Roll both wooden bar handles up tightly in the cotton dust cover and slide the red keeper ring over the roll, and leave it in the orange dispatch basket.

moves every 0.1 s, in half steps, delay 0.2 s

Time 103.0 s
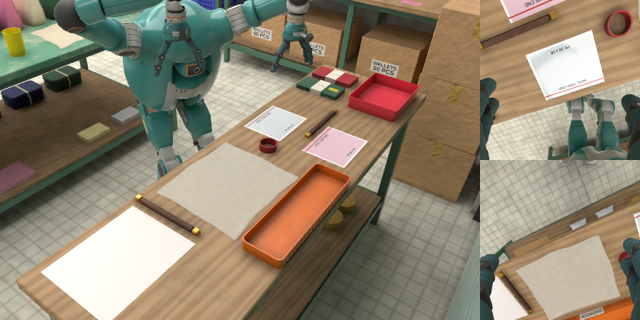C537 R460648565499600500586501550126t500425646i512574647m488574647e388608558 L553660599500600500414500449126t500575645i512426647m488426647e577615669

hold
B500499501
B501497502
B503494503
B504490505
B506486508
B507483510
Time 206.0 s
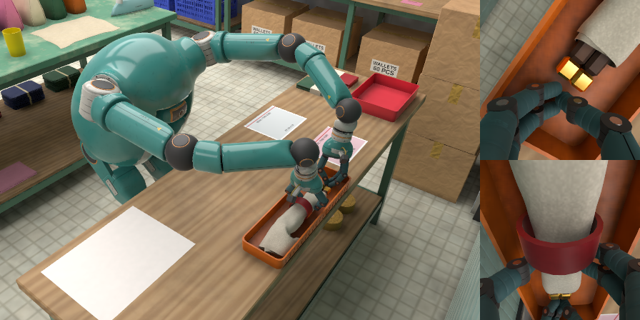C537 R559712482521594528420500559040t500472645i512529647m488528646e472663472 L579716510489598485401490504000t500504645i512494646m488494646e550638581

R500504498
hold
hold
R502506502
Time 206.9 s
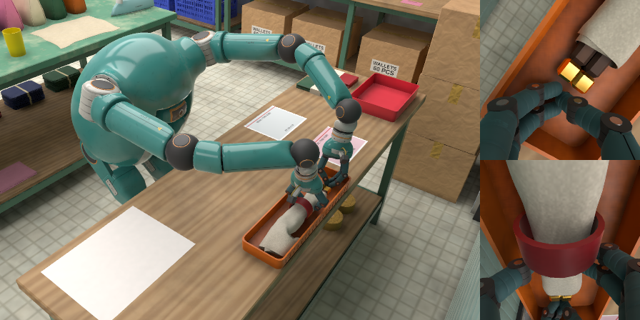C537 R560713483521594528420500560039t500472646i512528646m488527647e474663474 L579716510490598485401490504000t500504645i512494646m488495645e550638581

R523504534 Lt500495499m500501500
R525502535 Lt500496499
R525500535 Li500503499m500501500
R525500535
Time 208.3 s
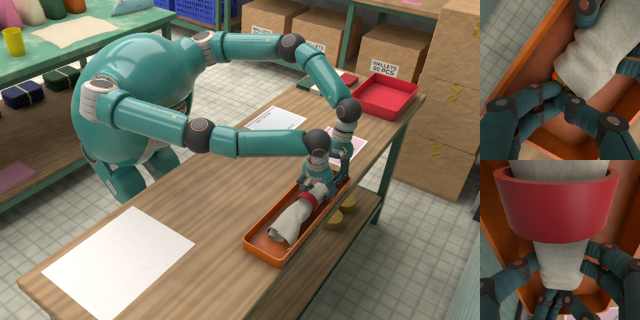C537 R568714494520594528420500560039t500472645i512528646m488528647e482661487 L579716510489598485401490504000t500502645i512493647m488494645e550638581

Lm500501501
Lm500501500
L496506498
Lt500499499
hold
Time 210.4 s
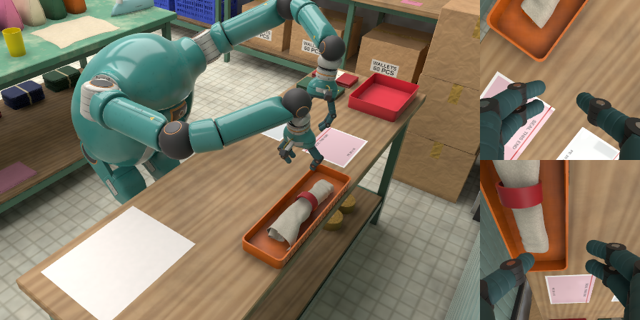C537 R549684498521594528420500560054t500464645i512535646m488535647e465651464 L566680538489598484401489503033t500526645i512476647m488475647e549615618

R461482506
R480490504 L500500500t500499500i500501500
R492496501 Lt500499500m500501500
hold
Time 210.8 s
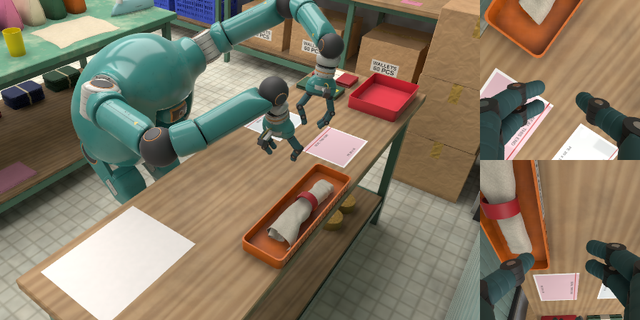C537 R538679499521594528420500560054t500464645i512535646m488535647e459650459 L566680539489598485401489503032t500525646i512476647m488476647e549615618

hold
hold
hold
hold
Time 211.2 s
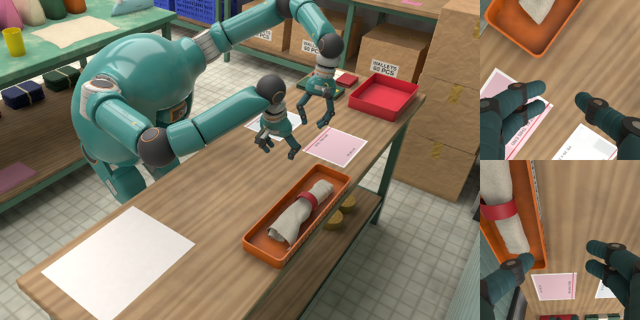C537 R537679499521594528420500560054t500464645i512535646m488535647e459650459 L566680539489598485401489503030t500524646i512477647m488477647e549615618

hold
hold
hold
hold
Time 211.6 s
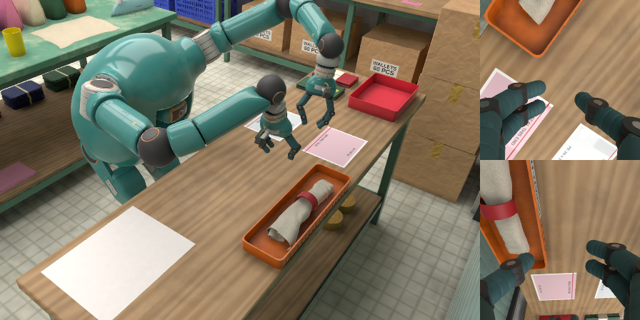C537 R537679499521594528420500560054t500464645i512535646m488535647e459650459 L566680539489598485401489503030t500524646i512477647m488477647e549615618

done
